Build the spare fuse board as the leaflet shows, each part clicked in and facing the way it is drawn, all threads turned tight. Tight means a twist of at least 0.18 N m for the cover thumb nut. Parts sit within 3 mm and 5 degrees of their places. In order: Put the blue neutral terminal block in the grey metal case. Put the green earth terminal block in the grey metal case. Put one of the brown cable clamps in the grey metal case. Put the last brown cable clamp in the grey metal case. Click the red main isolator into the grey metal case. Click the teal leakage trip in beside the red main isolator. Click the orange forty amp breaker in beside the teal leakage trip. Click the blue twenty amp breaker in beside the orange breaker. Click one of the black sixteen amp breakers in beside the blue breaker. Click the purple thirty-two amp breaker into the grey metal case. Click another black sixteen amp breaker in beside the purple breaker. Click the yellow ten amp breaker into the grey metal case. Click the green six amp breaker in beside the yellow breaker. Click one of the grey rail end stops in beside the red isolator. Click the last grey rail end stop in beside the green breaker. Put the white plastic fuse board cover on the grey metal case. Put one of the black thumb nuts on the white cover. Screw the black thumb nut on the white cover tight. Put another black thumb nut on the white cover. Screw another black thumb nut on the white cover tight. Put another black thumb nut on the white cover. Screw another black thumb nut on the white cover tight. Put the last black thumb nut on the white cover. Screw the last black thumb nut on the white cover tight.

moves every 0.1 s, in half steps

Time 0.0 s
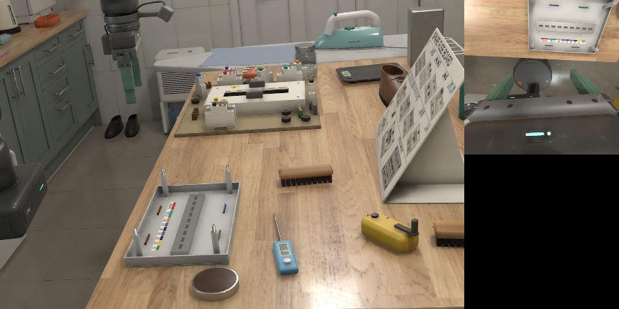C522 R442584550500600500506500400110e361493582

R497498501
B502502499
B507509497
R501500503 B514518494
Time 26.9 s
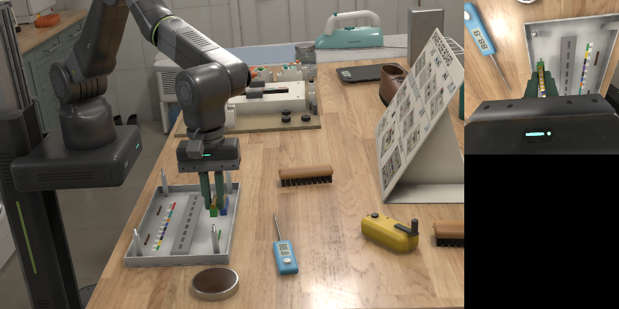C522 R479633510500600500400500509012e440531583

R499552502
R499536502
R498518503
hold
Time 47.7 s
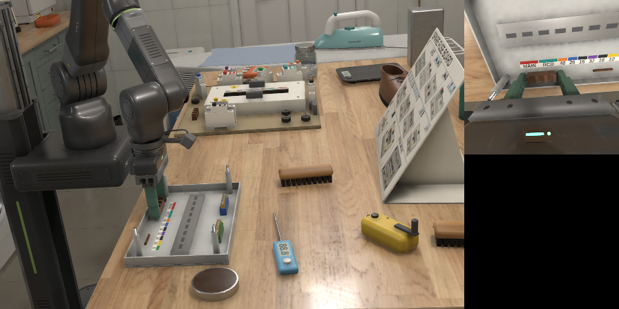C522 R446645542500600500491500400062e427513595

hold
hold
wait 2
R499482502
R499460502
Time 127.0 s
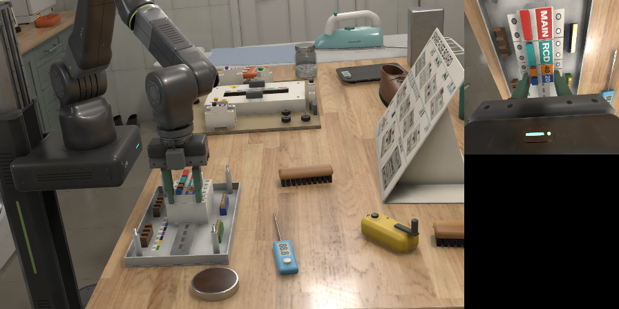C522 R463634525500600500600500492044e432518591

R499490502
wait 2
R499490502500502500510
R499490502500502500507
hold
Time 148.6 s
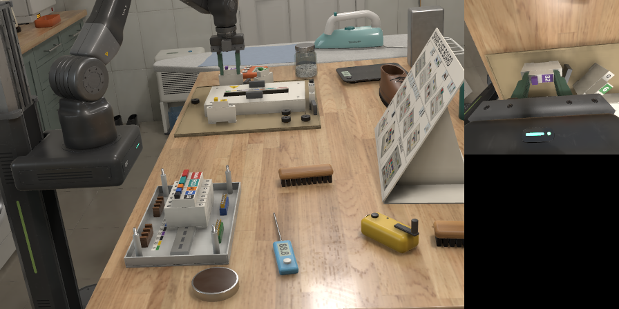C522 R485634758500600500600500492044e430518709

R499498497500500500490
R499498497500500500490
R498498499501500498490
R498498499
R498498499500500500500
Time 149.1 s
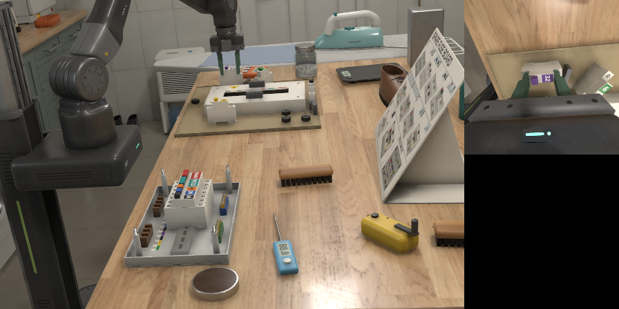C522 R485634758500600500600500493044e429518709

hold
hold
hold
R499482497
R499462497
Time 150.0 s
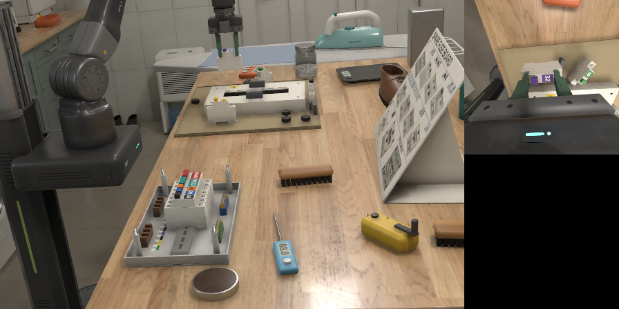C522 R485616758500600500600500492044e425512703

R495446459
R492460426
R489472401
R487482393
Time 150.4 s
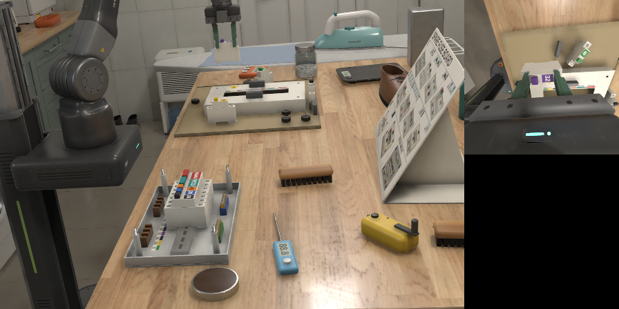C522 R483608744500600500600500493044e421504692

R488488391
R488492391
R488494388
R488494388
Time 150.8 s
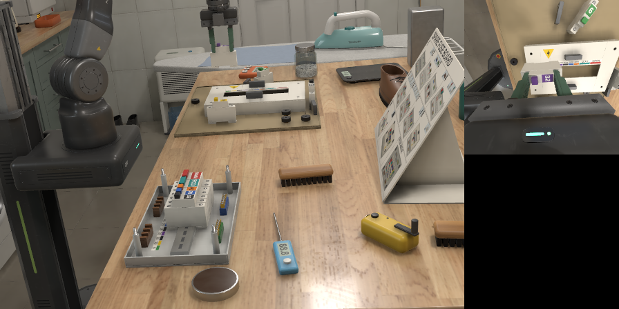C522 R481606721500600501600500492044e415497678

R487496390
R488498391
R489498389
R488498388
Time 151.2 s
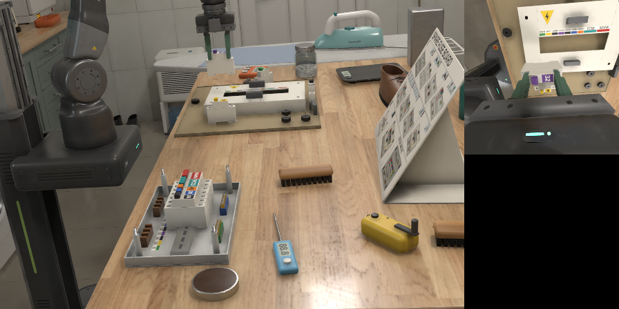C522 R479606697500600501600500492044e410493666

R488498388
R489498389
R488498391
R488498391
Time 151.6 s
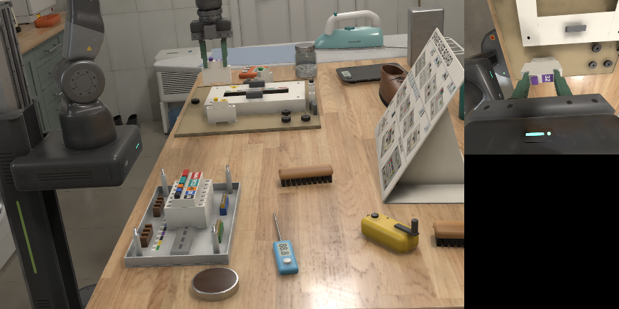C522 R477606673500600501600500492044e404491658

R489498389
R489498389
R489500389
R489500389
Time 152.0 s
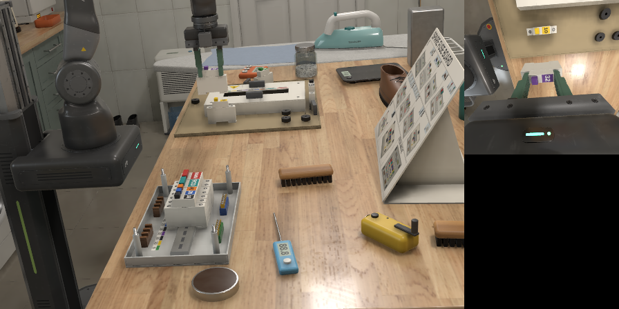C522 R474606650500600501600500492044e401491652

R491498390
R491498390
R491498390
R490498388
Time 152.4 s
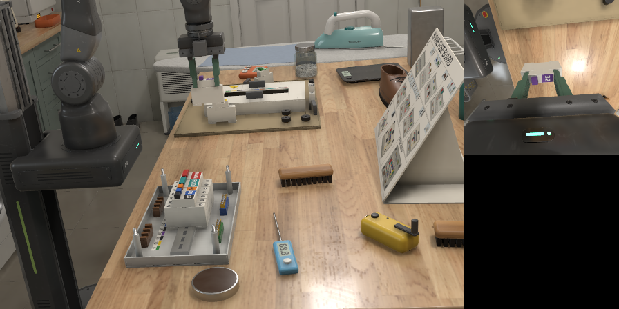C522 R472606626500600501600500492044e402491648

R490498388
R489500389
R491498390
R491498390
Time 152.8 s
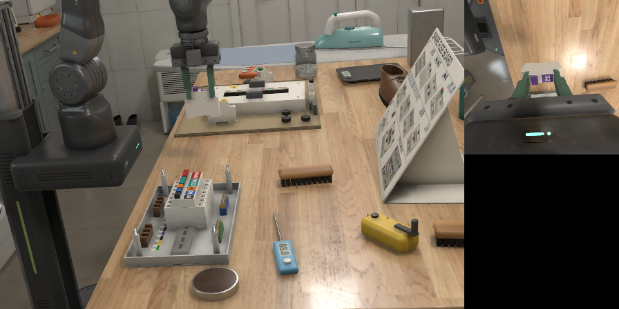C522 R470606602500600501600500492044e407492642

R489498389
R490500388
R492498389
R491498390
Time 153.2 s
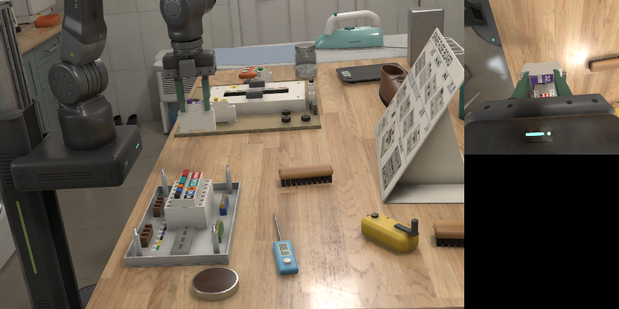C522 R468606579500600501600500492044e414494632

R489498389498502499500
R489500389
R490500392
R490502392
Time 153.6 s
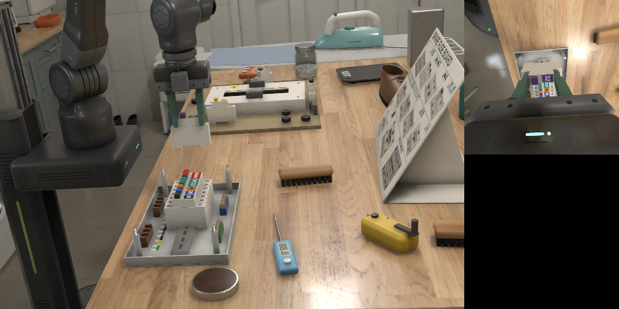C522 R466606555500600501600500492044e420499619

R487502393
R487504393
R489508394
R489512397
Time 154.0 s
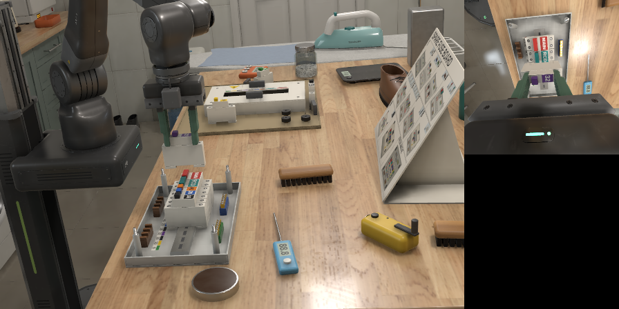C522 R464607531500600501600500492044e424507604

R489520405
R491530421
R494544454
R496558483
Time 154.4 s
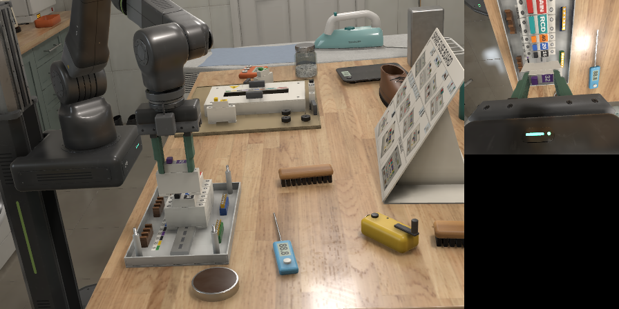C522 R462614514500600501600500492044e428517591

R498564499
R499562502
R498550503
R498536503
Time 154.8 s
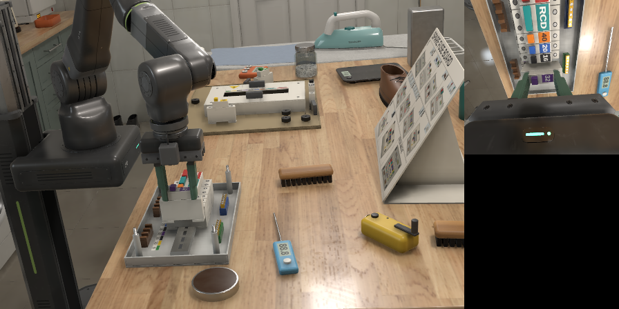C522 R462628513500600500600500492044e431521587

R498518503
hold
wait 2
R499498502
R500498504
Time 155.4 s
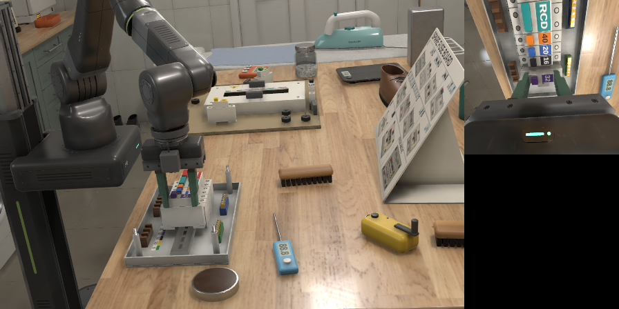C522 R462630513500600500600500492044e431522586

R498498506
hold
hold
hold
R499504509
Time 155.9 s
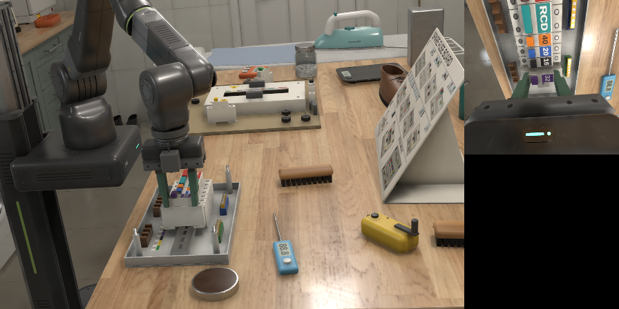C522 R462630514500600500600500492044e431522586

R499510513
R500512512
R500512507
R500516504
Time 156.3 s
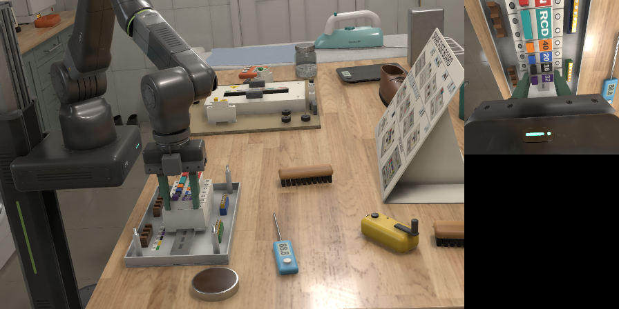C522 R463633516500600500600500492044e432522586

R498520503
R498524503500500500500
R498532503
R498534503
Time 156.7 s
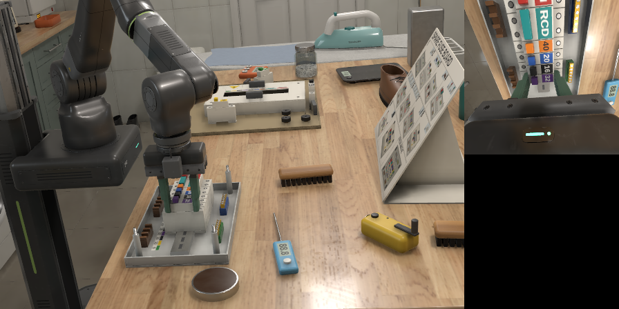C522 R462634516500600500600500492044e432523586

R498532503
R498520503
R500506504
R500498504
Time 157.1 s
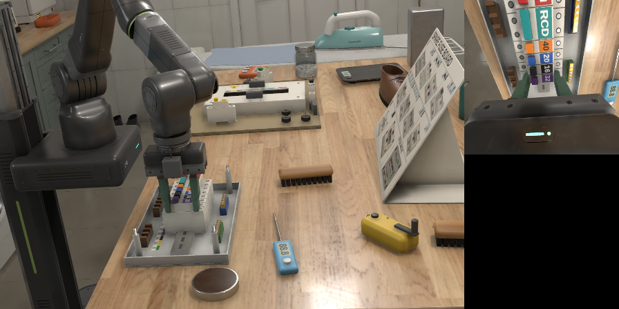C522 R462634516500600500600500492044e432523586

R498492503
R498490503
hold
hold
R498490503500500500510
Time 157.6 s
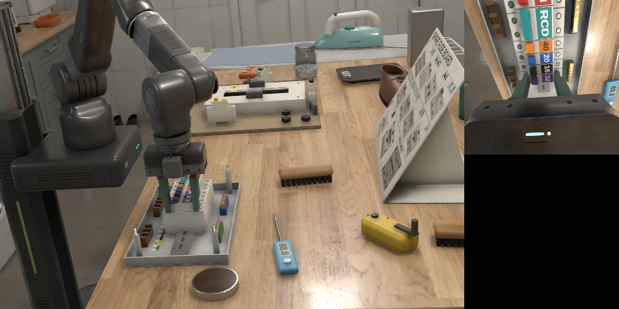C522 R462634516500600500600500492044e432523586

R498490503500500500507
hold
hold
hold
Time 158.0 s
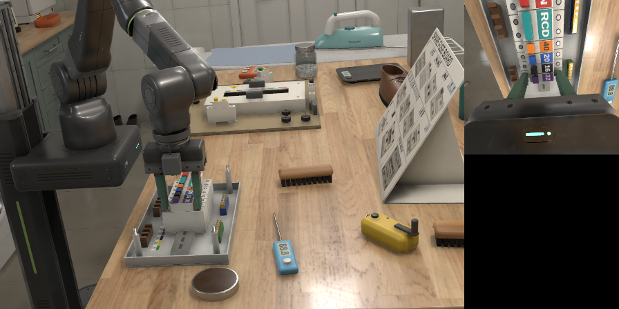C522 R462633516500600500600500492051e432522587

hold
hold
hold
R499482502
R501464503
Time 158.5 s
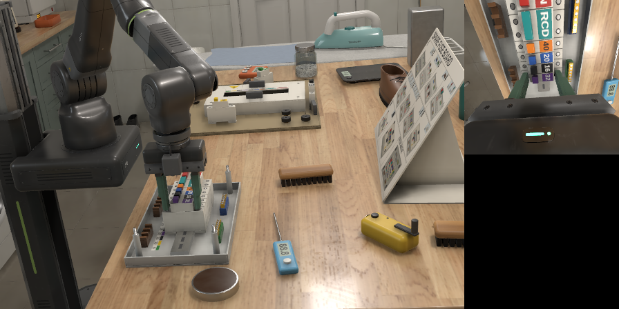C522 R462632516500600500600500492051e432522587

R504446512498502499500
R509440527500506500506
R523446554500514500500
R536460582500522500500
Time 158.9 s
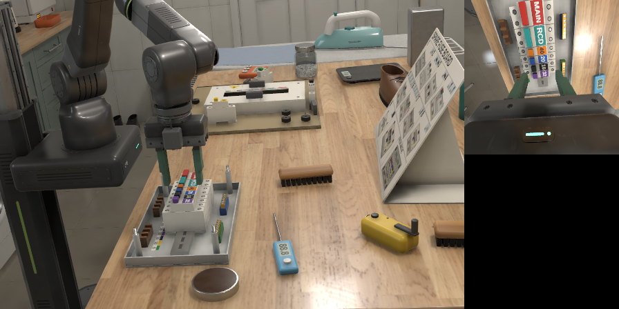C522 R465621522500600500599500486057e430515594

R545474597500524500500
R546482600500526500500
R545488601500526500500
R545490601501526498500
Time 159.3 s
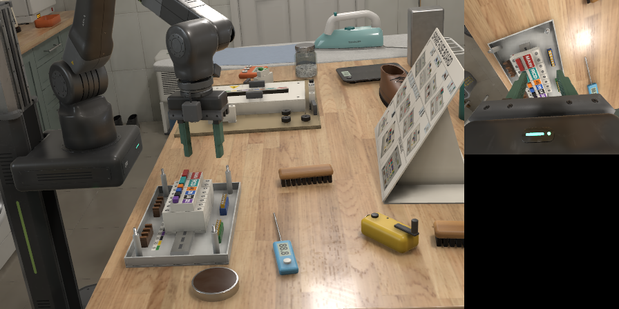C522 R475616543500600499595500468057e431508608

R547494603503526499500
R547496603502526501500
R548498601500526500500
R546498600501526498500
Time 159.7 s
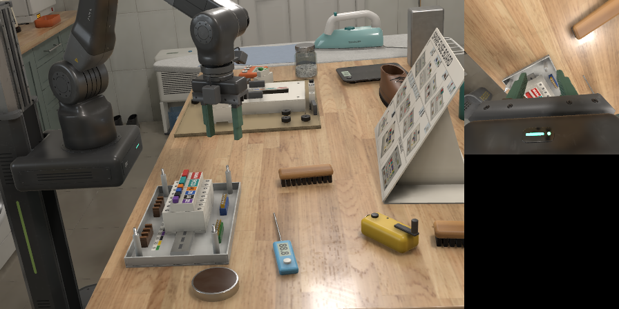C522 R485616564500600500587500450057e432504619

R545498601501526498500
R545498601500526500500
R547498603500526500500
R547498603501526498500
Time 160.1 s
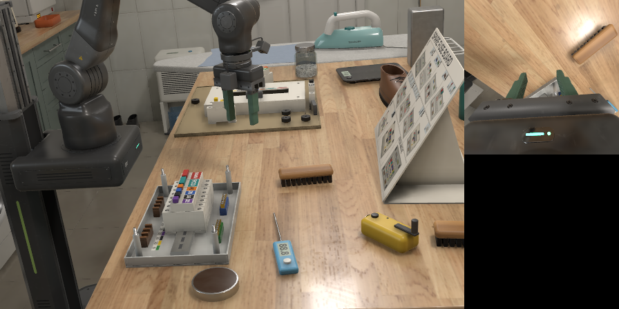C522 R495616586500600499575500434057e434503630

R545498601501526498500
R545498601502526501500
R546498600502526501500
R546500600501526498500
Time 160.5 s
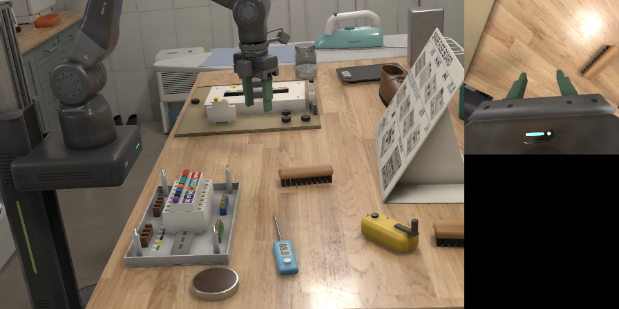C522 R506616608499600500561500421057e437503639

R546500600501526498500
R546498600501526498500
R548498601501526498500
R545498601500526500500
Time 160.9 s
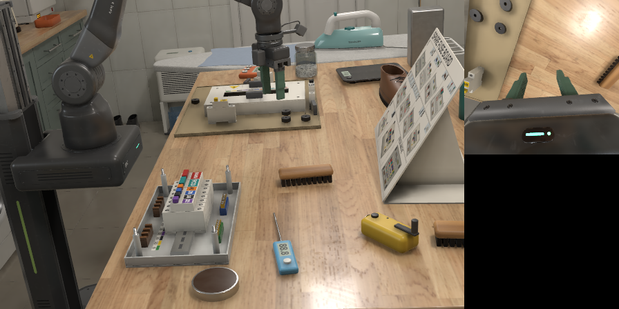C522 R516616630500600500544500410057e441504648

R546498600502526501500
R546500600503526499500
R544500599501526498500
R546500600501526498500
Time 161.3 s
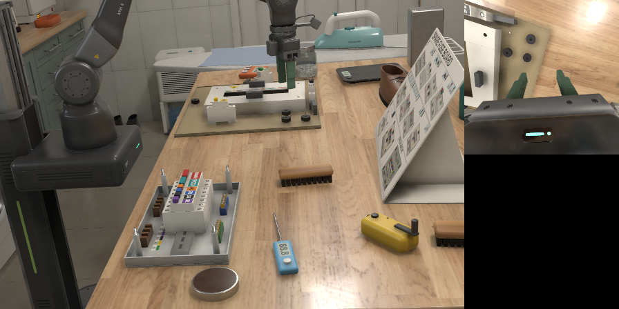C522 R526616651500600500526500403057e447508657

R546502600500526500500
R546504600500526500500
R544506599501526498500
R545508597501524498500
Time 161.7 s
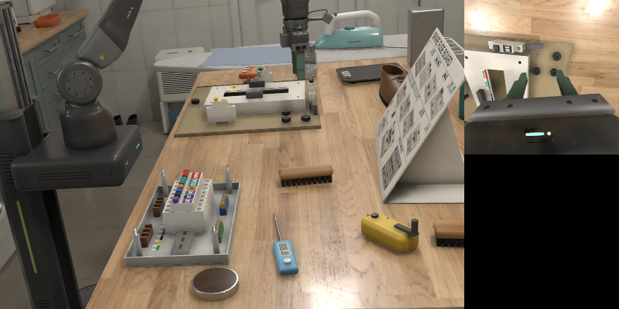C522 R536617673500600499506499400057e454515668

R545514594503524499500
R540520587503522499500
R527524562500516500500
R515524533500510500500
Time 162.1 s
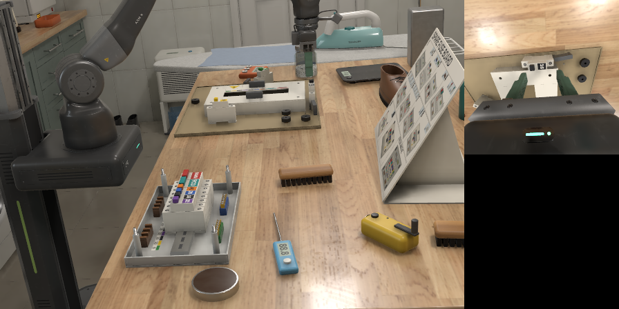C522 R545621692500600500491500400057e461524677

R504514512
hold
hold
hold
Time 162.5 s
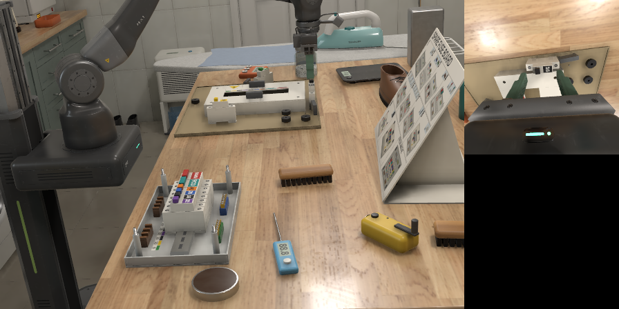C522 R545623693500600500489500401057e462526679

hold
hold
R498498496
R497498493
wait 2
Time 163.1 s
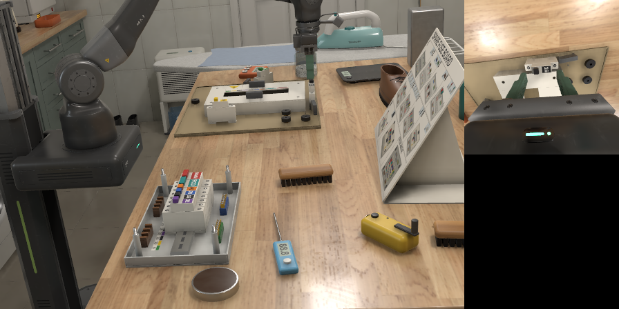C522 R545623693500600500489500401057e462526678

hold
R497510498
R497522498
R497534498
R497540498
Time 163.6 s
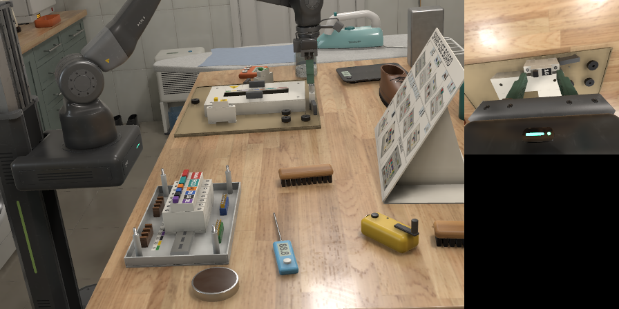C522 R545628693499600500489500401057e463527679

R497536498
R498526499
R498512499
hold
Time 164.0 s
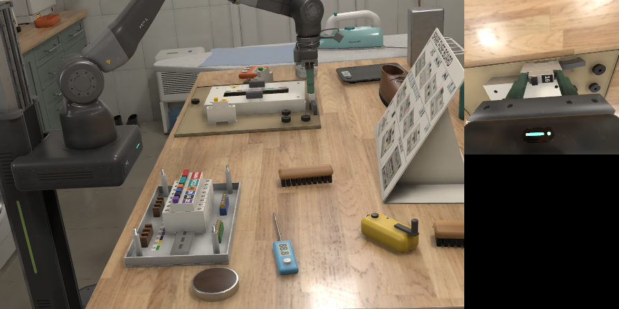C522 R545634693500600500489500401057e465530679

R497498498501500498460
R497498498500500500460
R497498498500500500460
hold
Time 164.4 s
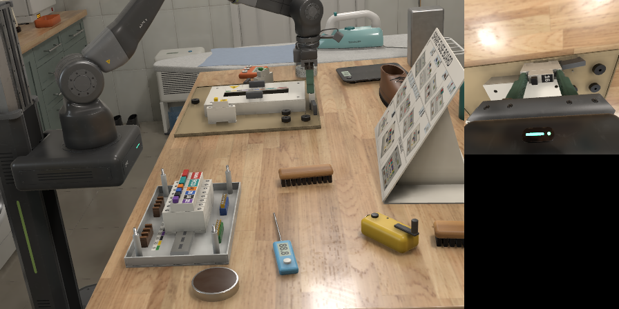C522 R545634693500600500489500401057e465529679

hold
R498498499
hold
R498498499500500500490
R498498499500500500490
R498498499500500500490
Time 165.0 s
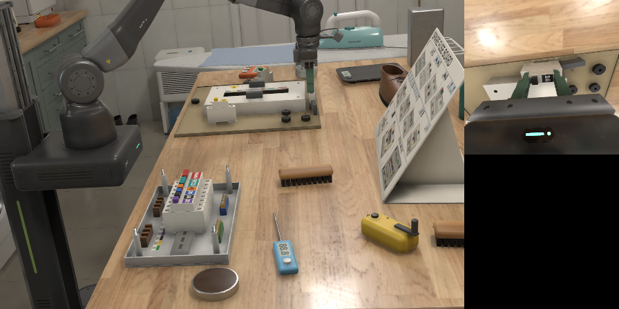C522 R545634693500600500489500401044e465529679

hold
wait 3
R498482499
R498462499
R498434499
